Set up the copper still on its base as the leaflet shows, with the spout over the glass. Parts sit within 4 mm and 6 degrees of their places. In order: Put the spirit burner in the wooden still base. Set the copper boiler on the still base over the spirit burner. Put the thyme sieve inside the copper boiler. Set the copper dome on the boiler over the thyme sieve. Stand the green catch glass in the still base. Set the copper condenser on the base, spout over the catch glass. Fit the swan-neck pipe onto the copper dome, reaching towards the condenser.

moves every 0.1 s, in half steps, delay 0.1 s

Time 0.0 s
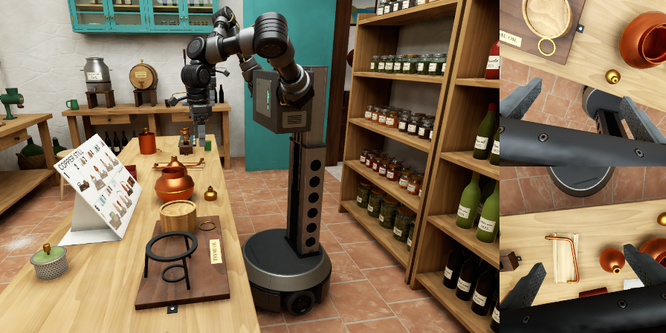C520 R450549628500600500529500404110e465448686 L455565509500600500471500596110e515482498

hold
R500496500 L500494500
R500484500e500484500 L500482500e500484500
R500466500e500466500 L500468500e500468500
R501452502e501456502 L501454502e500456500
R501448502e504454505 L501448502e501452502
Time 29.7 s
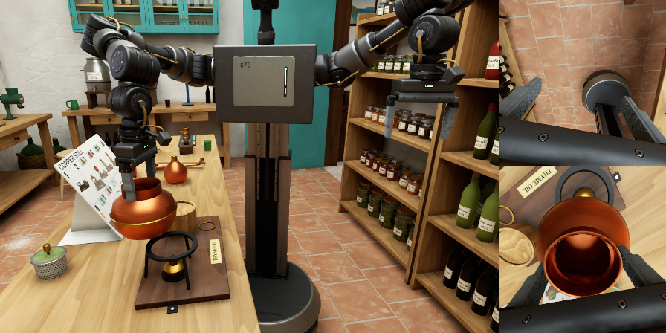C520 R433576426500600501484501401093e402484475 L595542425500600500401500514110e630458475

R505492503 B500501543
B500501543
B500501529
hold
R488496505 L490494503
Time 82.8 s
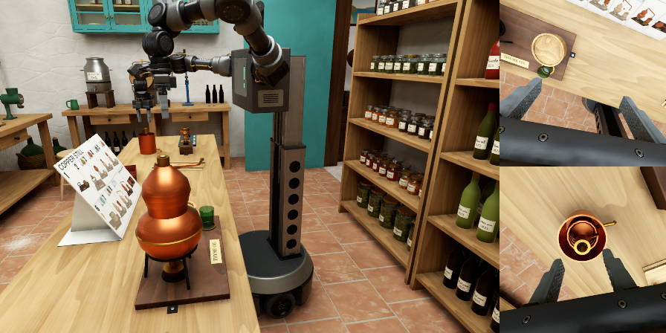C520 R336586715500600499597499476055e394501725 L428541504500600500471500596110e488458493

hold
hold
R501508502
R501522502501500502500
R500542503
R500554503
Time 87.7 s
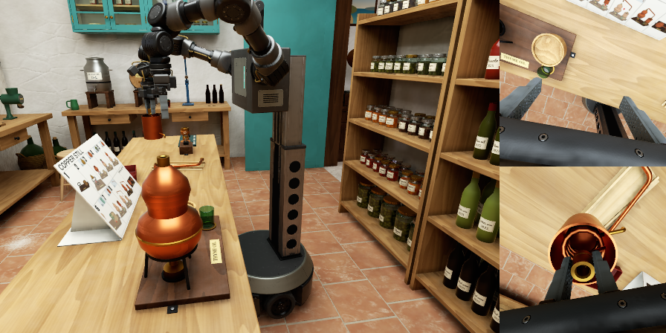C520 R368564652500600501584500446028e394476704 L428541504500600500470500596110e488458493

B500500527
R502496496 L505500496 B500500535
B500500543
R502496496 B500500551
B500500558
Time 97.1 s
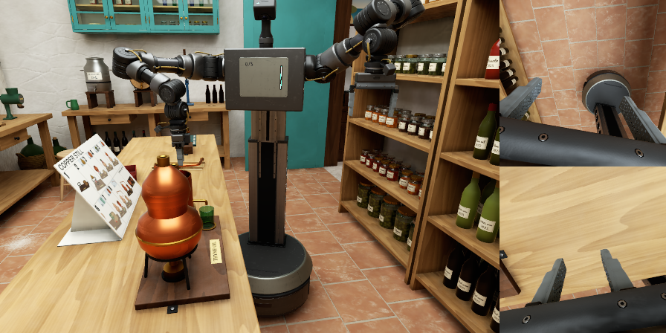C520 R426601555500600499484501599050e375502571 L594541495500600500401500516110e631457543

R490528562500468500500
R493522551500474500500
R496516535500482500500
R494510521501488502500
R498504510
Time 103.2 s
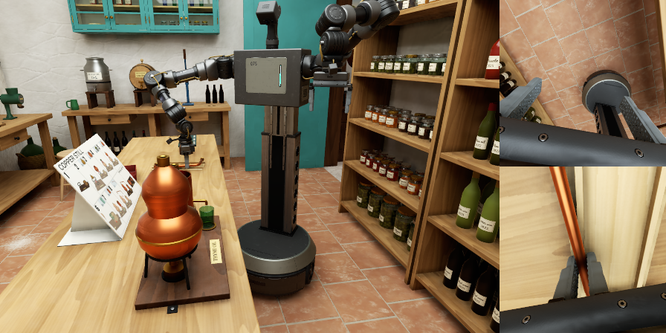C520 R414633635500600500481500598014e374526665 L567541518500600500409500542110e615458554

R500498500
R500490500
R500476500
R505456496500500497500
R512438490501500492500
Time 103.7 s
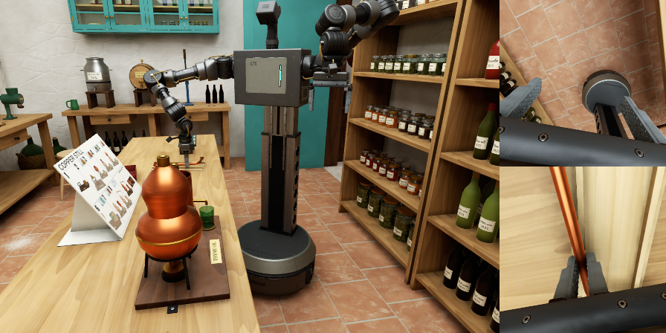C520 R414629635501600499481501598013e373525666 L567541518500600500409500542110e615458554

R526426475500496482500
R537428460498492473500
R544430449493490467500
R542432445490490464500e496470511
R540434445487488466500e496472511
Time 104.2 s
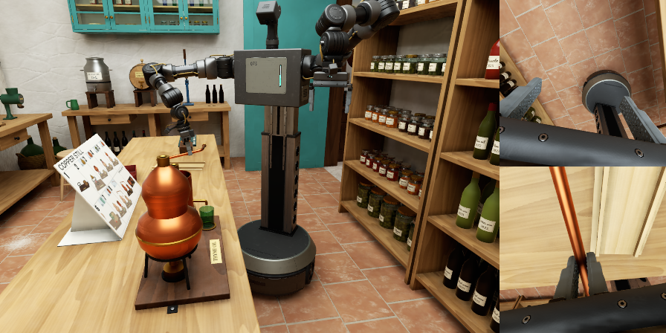C520 R423611626522597497477509597013e372516669 L567541518500600500409500542110e615457554

R535436446485488468500e497480508
R532438446483488467500
R527440445481488469500
R522442446478488471500
R521442450477488473500
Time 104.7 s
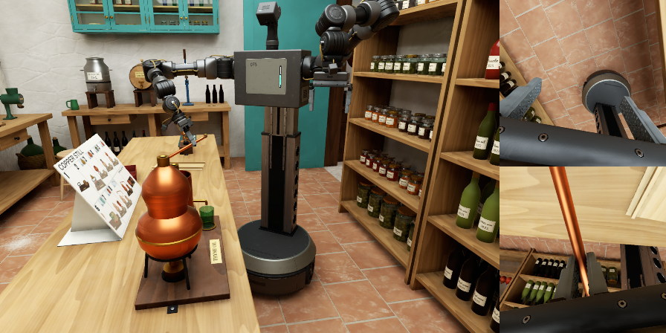C520 R431594611551585487472530591013e371511672 L567541518500600500409500542110e615458555

R516442454475488474500
R512444456476486476500
R509444458475486477500
R506444458472488477500
R501444462470488478500e501496507
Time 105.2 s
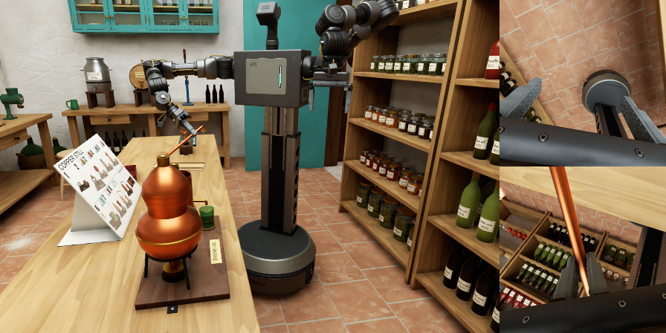C520 R435579599571567477471556577013e371511674 L567541518500600500409500542110e615458555

R498446467470488481500
R496448471470488481500
R495448473470488481500
R492448475469490482500
R489448481467490483500
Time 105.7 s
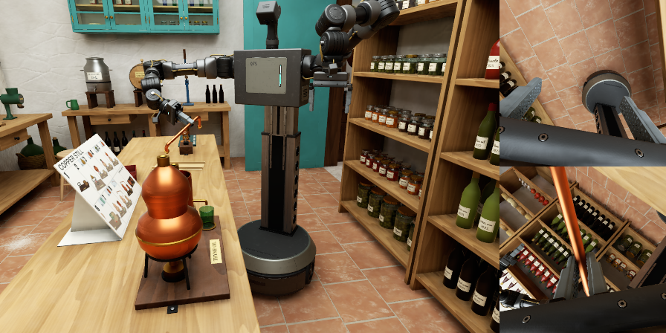C520 R434565591584546471476580555013e371511675 L567541518500600500409500542110e615458554

R487450485466490485500
R485448489467488486500
R482450492467490486500
R482450494465490487500
R480450499465490487500
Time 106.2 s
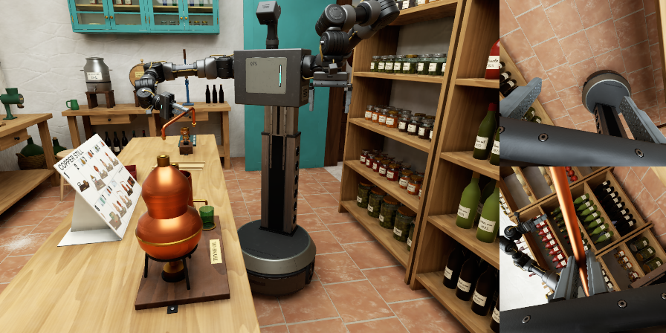C520 R430552587592524469484595526013e371513677 L567541518500600500409500542110e615458554

R477450501465490487500
R478454505465490490500
R478454508465492490500
R479460510469492492500
R482466510475494492500
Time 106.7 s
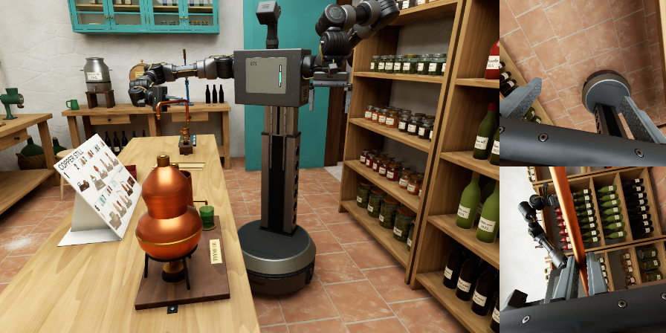C520 R424539588596506472492599493013e371515678 L567541518500600500409500542110e615458554

R487478506483496496500
R493486504490498498500
hold
hold
hold
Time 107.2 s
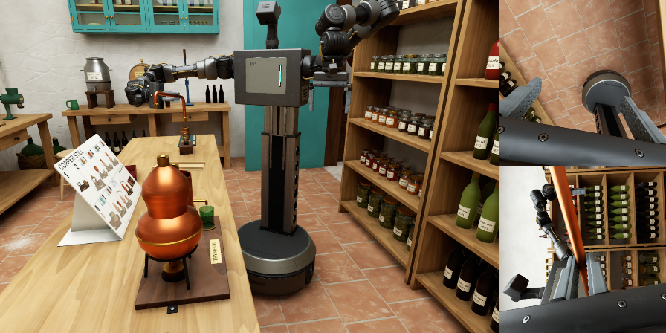C520 R421535590597501474495598482013e371516679 L567541518500600500409500542110e615458554

B500500504
B500500513
B500500521
B500500519
B502500509
R498498501499500498500 B508500505
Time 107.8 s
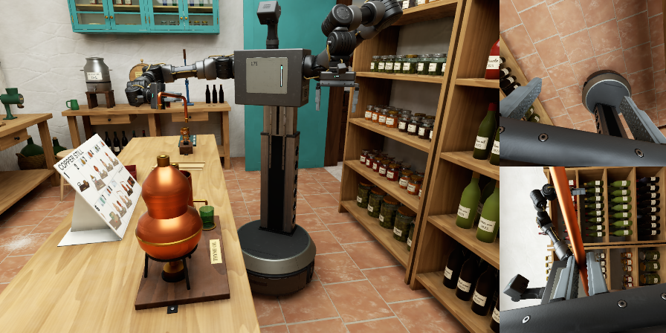C520 R425535585598501479495598482013e371516672 L574541519500600500408500538110e621458558

B518500509
B529500517
R499504490 B539501523
R505504488500498500500 B547501529
L506504495 B554502532
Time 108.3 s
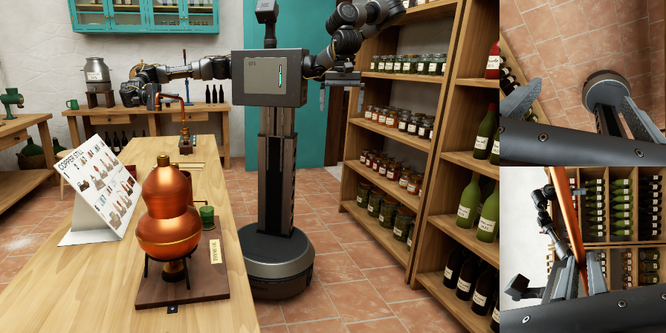C520 R425535570599500483497598481013e367517653 L576541511500600499406500534110e622457552

B559502534
B564502536
B567502537
B567503539
B567503539
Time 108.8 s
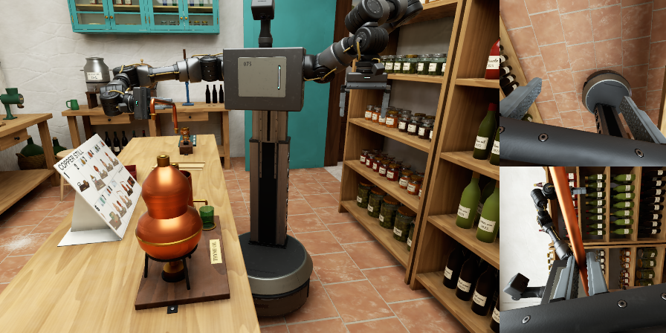C520 R429535525600500497500598481013e360517600 L587541487500600500402500521110e626458534

B563502535
B559502532
B555502532
B549502528
B540501522
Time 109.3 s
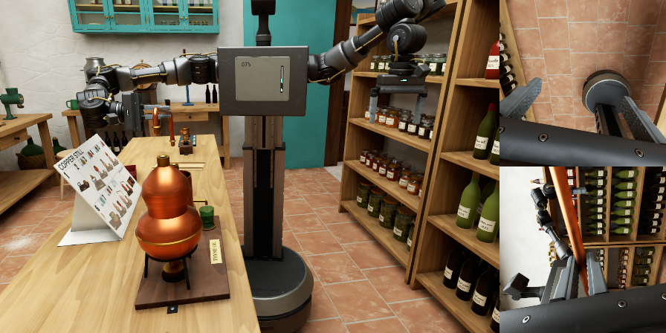C520 R440535479599500511502598481013e361517545 L602541464500600500400500507110e634458516

B531501516
R499496508 L500496506 B521501511
L497494508 B511501506
R497496508498502501500
hold
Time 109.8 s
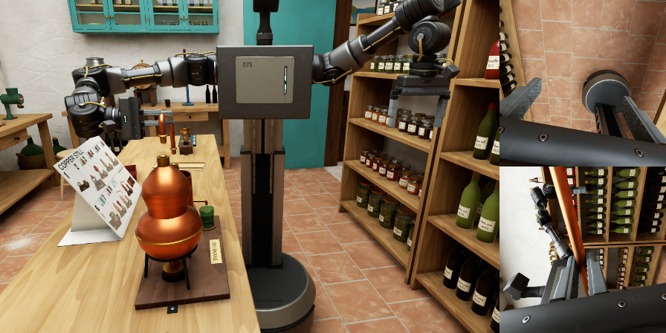C520 R446535460599500517503598482013e363517521 L609542454500600500400500501110e637457508

hold
hold
hold
hold
R500498503
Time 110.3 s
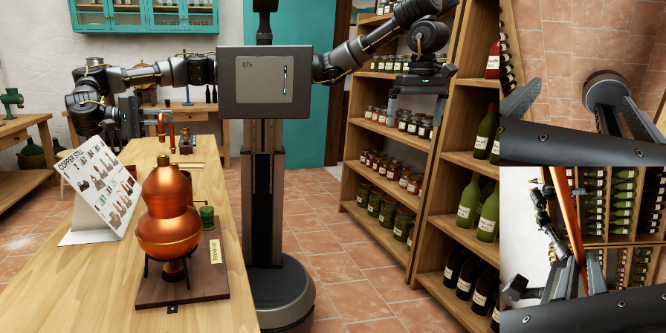C520 R446535460599501516502598481013e363516521 L608541455500600500400500502110e637457508

hold
hold
hold
B500500500
R500504500
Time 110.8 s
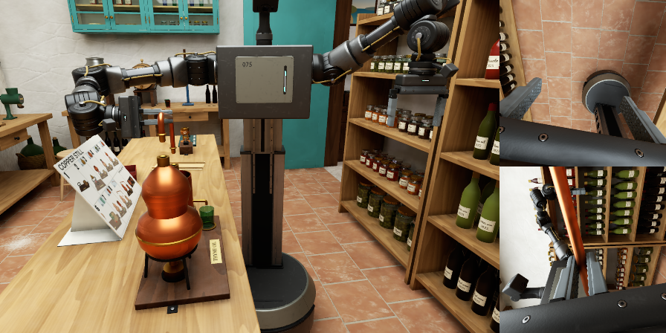C520 R446535461599501516502598481013e363516521 L608541455500600500400500501110e637457508

R499508498
R499510498
R499512498
R500512500
R500512500
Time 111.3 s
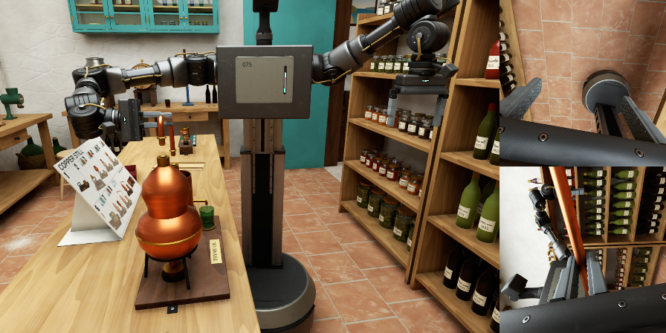C520 R446537460599501516502598481013e364517521 L608541455500600500400500501110e637457508

R500510500
R499510498499500498500
R499510498
R499512498
R500510500
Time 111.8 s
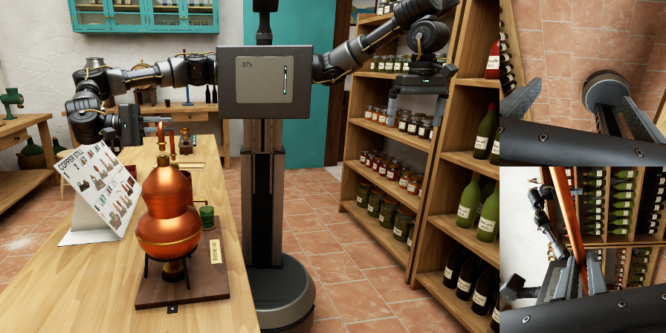C520 R446540460599500517503598481013e364518520 L608541455500600500400500501110e637457508

R500510500
R501510502
R501510502
R500512500
R500512500
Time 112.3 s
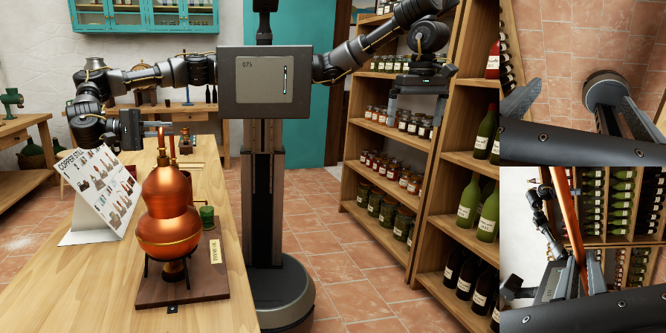C520 R446543460599500516503598481013e364519520 L608541455500600500400500501110e637457508

R500512500
R500510500
R498510501
R500508503
hold
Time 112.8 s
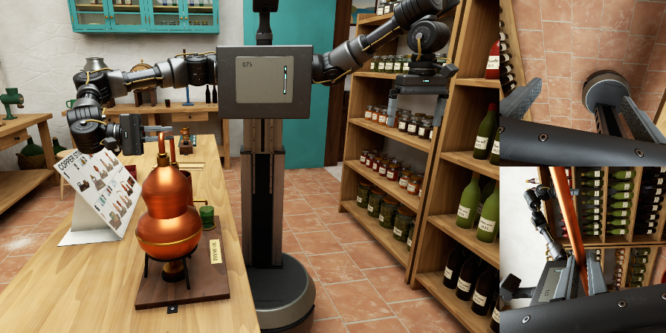C520 R445547460599500516503598481013e365520519 L608541455500600500400500501110e637457508

hold
R500500500
hold
R500500500500500500527
hold
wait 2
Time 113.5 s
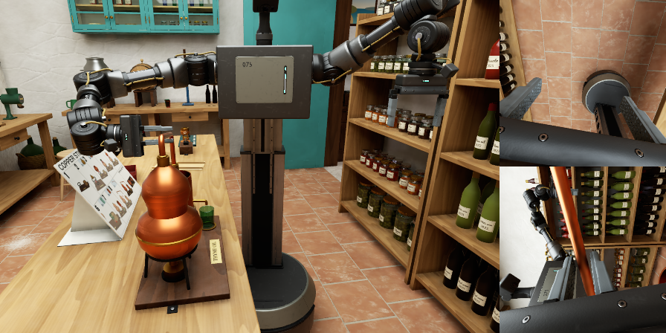C520 R446547460599500516503598481030e365520519 L608541455500600500400500501110e637457508

hold
hold
R497500500
R492500499
R479498497
R464498494
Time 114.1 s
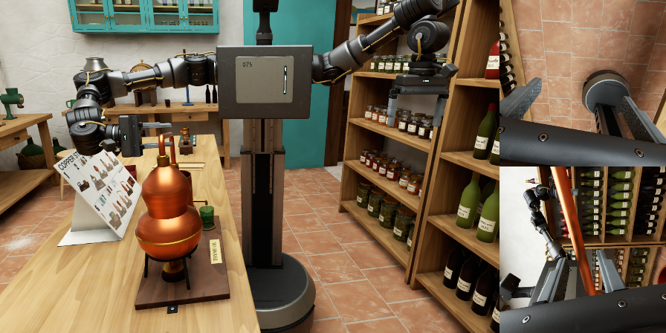C520 R444547460599500516503598481040e365520519 L608541455500600500400500501110e637457508

R448500492
R433500489
R429500488
R436500489
R451500492
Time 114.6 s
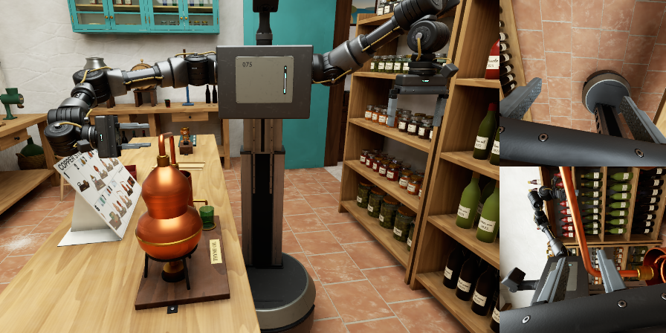C520 R428547457599500516503598481040e364519520 L608541455500600500400500501110e637457508

R468500496
R482500497
hold
hold
hold
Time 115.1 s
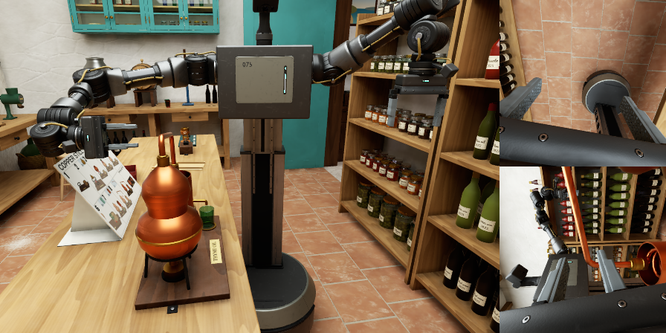C520 R422547456599500516503598481040e365518519 L608541455500600500400500501110e637457508

hold
hold
hold
hold
hold
